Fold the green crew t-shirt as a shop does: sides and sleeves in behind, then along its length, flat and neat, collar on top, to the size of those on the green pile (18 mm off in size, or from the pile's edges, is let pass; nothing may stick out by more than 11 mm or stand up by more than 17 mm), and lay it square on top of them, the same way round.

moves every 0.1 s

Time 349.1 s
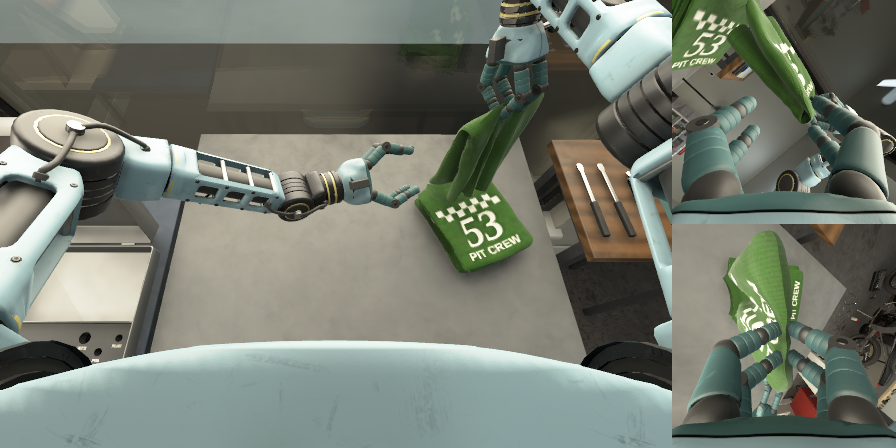C564 R575609360520590462543457421002t518491627i519509629m481509629r481493628e577558305 L531629341595508531480441578058t519537631i519463631m481463631r481537631e425575303 E500564

L507478500484497490500t500501500i500498500m500498500
L507479501484497490500r500501500
L507481501484497490500t500501500r500501500
L508482501485497491500t500501500
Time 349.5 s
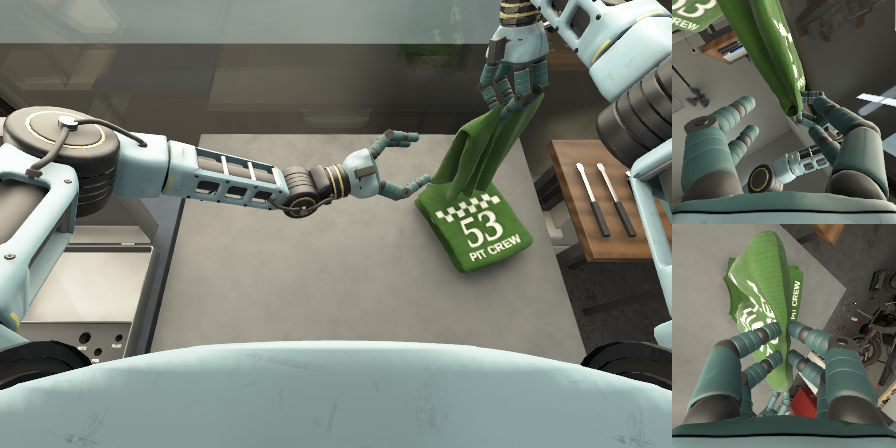C564 R575609360520590462543457421002t518491627i519509629m481509629r481493628e577558305 L534623341594503533471459587060t519538631i519462631m481462631r481538631e425574303 E500564

L509483501486497492500t500501500r500501500
L510483502487498493500r500501500
L511483502488498493500t500501500i500499500m500499500
L512484503488498494500r500501500
